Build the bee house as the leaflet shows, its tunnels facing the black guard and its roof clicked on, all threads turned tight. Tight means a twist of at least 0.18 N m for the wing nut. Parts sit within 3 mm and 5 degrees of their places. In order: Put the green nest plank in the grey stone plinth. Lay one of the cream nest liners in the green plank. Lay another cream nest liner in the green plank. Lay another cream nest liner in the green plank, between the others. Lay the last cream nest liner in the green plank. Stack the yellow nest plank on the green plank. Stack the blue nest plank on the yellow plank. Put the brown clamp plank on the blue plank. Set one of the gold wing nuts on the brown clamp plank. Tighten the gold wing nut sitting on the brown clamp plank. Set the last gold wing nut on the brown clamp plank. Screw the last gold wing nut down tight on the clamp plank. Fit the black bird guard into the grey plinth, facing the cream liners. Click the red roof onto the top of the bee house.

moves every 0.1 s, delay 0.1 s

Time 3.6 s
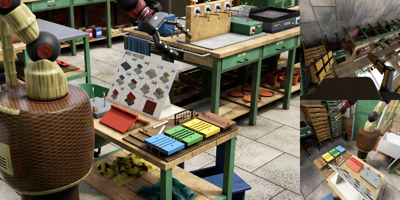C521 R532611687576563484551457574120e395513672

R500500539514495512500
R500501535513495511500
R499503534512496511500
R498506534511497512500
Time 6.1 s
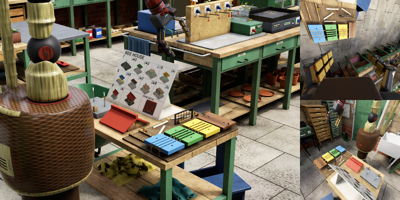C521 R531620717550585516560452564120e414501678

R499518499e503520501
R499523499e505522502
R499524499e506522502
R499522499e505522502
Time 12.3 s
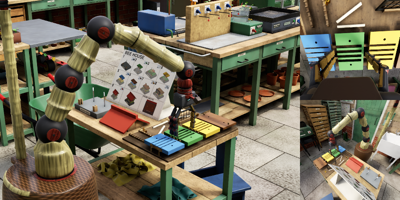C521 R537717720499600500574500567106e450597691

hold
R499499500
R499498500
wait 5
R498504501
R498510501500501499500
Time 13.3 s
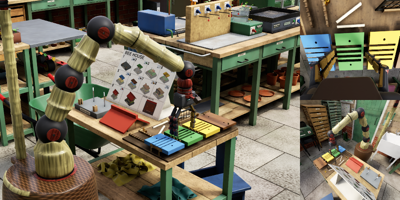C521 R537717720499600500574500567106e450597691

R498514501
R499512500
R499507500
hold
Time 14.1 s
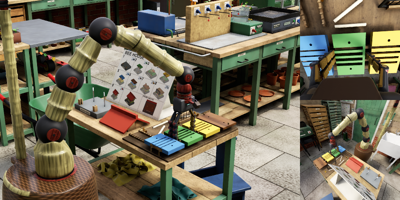C521 R537723721500600500574500567106e452599691

hold
hold
hold
hold
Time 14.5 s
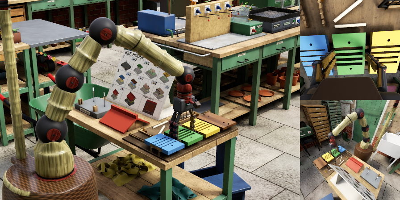C521 R537723721500600500574500567100e452599692

hold
hold
hold
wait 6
R498486500
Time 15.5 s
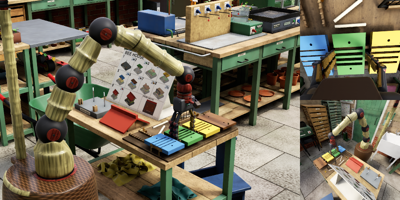C521 R537723721500600500574500567099e452599691

R497473502
R487461512
R475460523
R464464535
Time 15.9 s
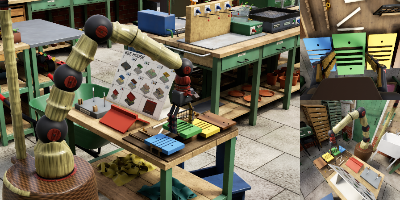C521 R534712723500600500574500567099e448596691

R458472541
R455480545
R454484545
R454487545
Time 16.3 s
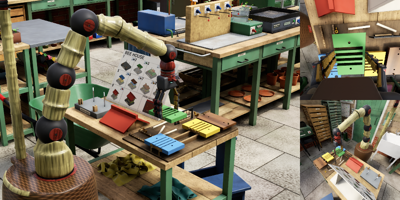C521 R517702740501600499575500567099e435591693

R453489545
R453490546
R453490546
R453492545
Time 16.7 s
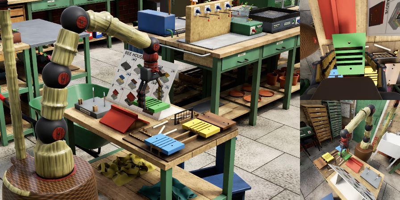C521 R498698758501600499575500567099e425588695

R453493545
R454494546
R454495546
R454495546
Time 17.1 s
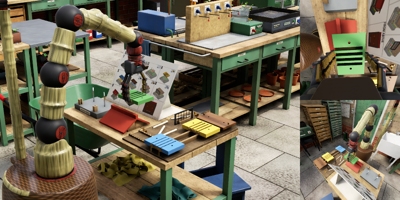C521 R479696776501600499575500567099e419588699

R453496545
R453496545
R453497545
R454498546
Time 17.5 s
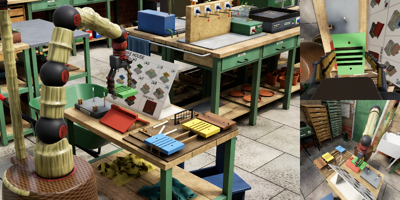C521 R460695795501600500575500567099e416589706

R454499546
R454500546
R454501545
R455504543500499500500
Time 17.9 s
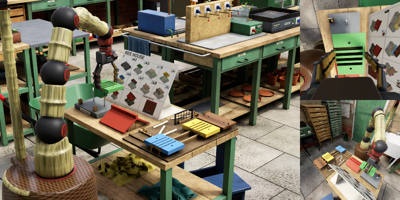C521 R441695813500600500575500567099e412592716

R459506540
R470509530
R481510518
R492507507
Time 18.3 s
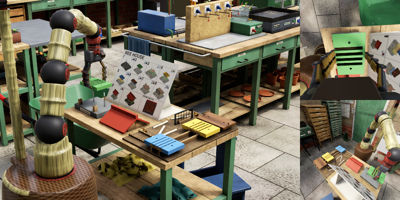C521 R426698828501600499574500567099e409598728

hold
hold
hold
hold
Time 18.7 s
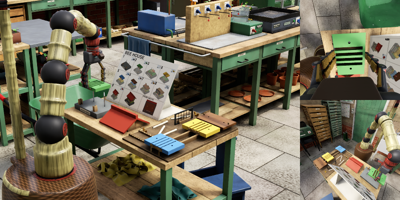C521 R425700829500600499574500567099e408599730

hold
hold
R501497497
hold
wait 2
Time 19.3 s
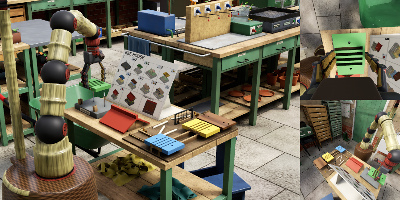C521 R425700828500600499574500567099e408599730

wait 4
R505499492
R511500485501501501500
R514501482
R512501485
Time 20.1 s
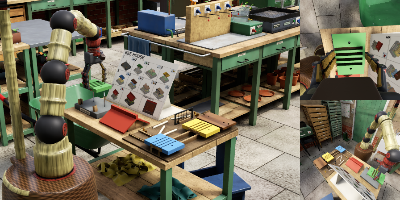C521 R427700826500600500574500567099e409598728

R506501491
hold
hold
hold
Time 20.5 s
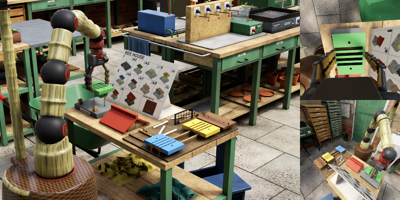C521 R431701823499600500574500567099e410597726

R500500498
R500503498
R500505498
R500504499
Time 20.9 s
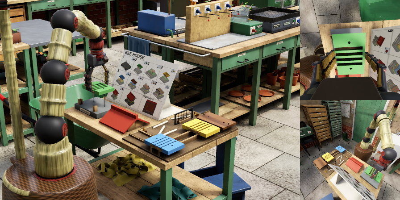C521 R430702822499600500575500567099e410597726

R500504499
R500504499
R500504498
R500503498
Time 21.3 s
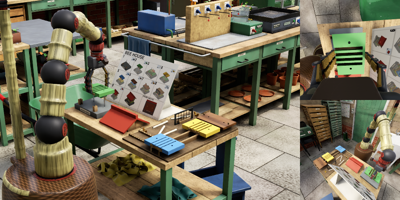C521 R431705823499600500575501567099e410597727

hold
hold
hold
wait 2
R500498498
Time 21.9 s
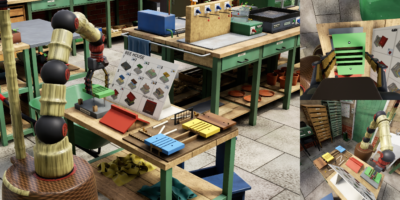C521 R431706822499600500575500567099e410598727

R500500498
R500502498
R500503499
R500503499
R500498499
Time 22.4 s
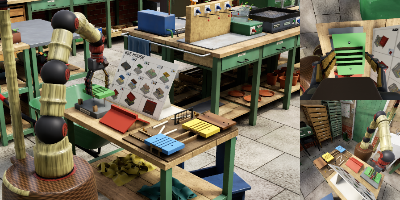C521 R431707822500600500575500567099e410598727

hold
hold
R500497498500500500500
hold
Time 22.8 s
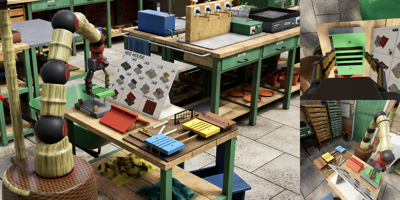C521 R431707822499600500575501567099e410598727

hold
hold
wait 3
R499495499
R499495499501499500500
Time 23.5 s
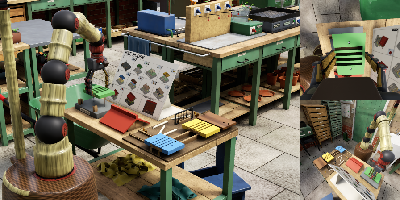C521 R431707822499600500574501567099e410598727

R500498498
R500503498
R500504499
R500498499
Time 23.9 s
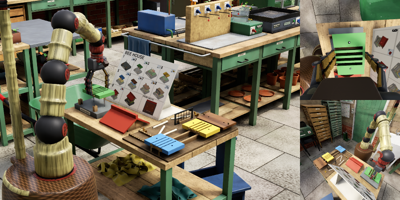C521 R431707822499600501574500567099e410598727

hold
hold
hold
hold
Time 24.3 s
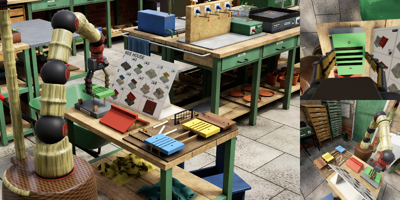C521 R431707822499600500574500567099e410598727

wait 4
R500496499
R500495499500501500500
R500495499
R500498499
hold
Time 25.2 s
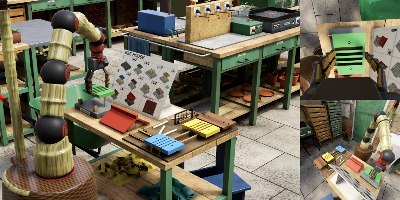C521 R431706823499600500574500567099e410598727

R500500499
hold
R499499498
hold
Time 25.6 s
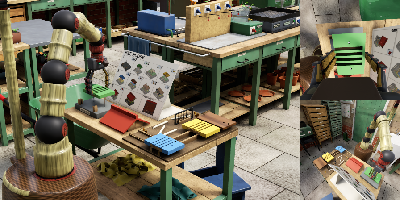C521 R431707823499600500574500567099e410598727

R499499498
R500499498
hold
R501499498
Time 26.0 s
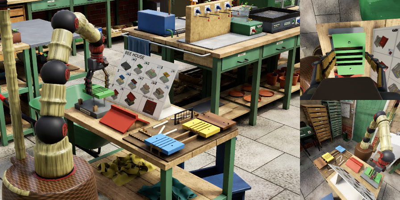C521 R430707822499600500574500567099e410598727

R501499499
R501500499
R500500499
R499500498
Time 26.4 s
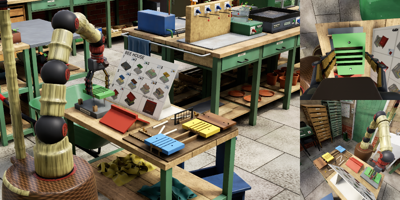C521 R431708823499600500574500567099e410598727

hold
hold
hold
R500508499
R500519499
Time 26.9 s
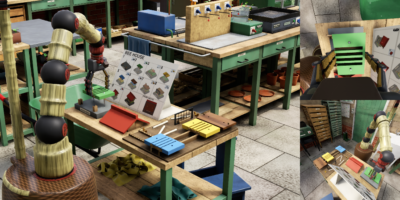C521 R431708822499600500574500567099e410598727

R500528498
R500526499500500500500
R500521498
R499514498
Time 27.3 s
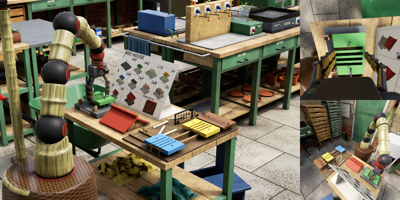C521 R431718823499600500574500567099e411601731

R499506498
hold
hold
hold
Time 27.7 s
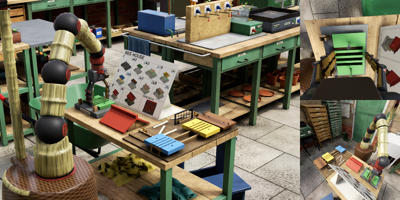C521 R431722822500600500574500567099e411602732

R500498499500500500510
hold
hold
hold
hold
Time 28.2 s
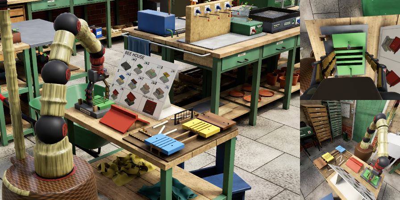C521 R431722822499600500574500567100e411602733

hold
hold
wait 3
R500488498502501500500
R501478498505503499460
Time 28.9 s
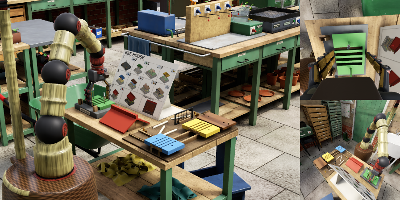C521 R431722823499600500574500567110e411602733

R506469494511505497460
R511470487516508496460
R519471479519512496500
R527474472520515497460
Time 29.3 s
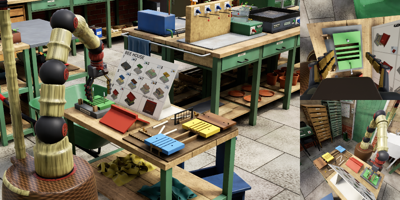C521 R433713821503599514578489561107e410595721

R535477465519518497460
R541479459518520498460
R545482455516523499460
R548484454513525500460
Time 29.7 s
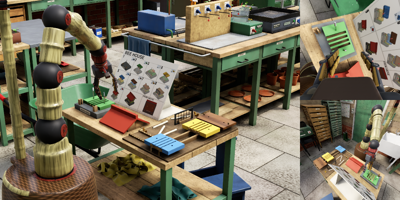C521 R446704808512592538590473535074e407587697

R549488454509525501460
R549490454507526503464
R550493454504527505500
R551494454502527506500
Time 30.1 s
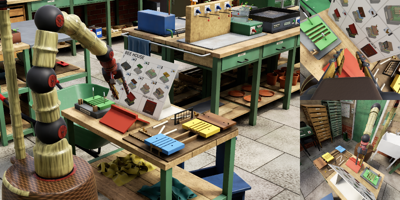C521 R466699790525585546596473499037e403585682

R553497454498527508500
R553499455495528511500
R552502459492527514500
R548504464490526516500
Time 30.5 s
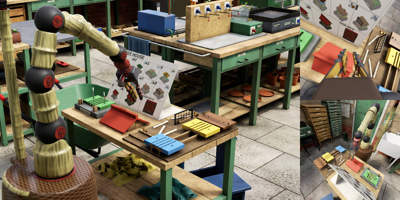C521 R487698772530589536592484463020e405585681

R540507471488522517500
R531508478488518516500
R521510485487514516500
R513513491488511515500
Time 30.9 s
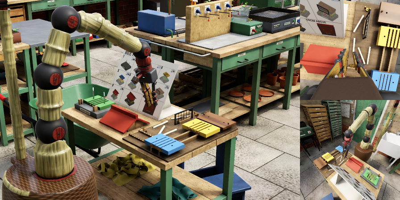C521 R504700761516598515579497438020e420587691

R506519496491507511500
R502524498494504507500
R499529498
R499531498
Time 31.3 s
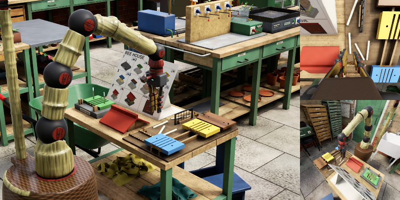C521 R507708759501600501571500430020e433593700

R499530498
R499525499
R500514499
hold
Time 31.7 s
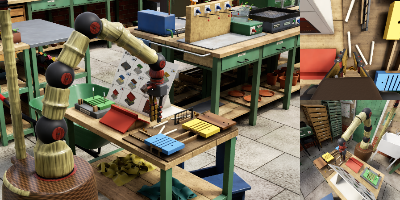C521 R507720759500600500571500430020e437596704

hold
R499498499
hold
hold
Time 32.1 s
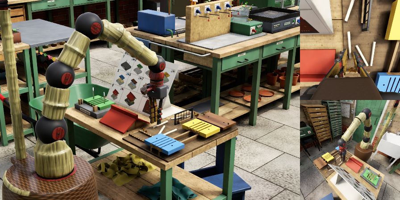C521 R507722759500600500571500430020e438596704

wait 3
R501504500
R502510501500499500500
R501513501
R500511500
